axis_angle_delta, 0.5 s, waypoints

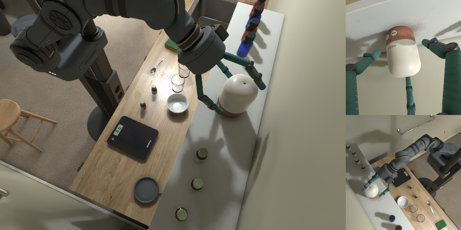R 82 796 498, 0 77 -64, -86 -33 -39, 128. Camera 415 725 959, -39 -14 -91, -39 92 3

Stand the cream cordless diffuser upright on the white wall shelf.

position: 0.2 -7.5 4.6; rotation: -0.46 0.81 -0.36 0.4
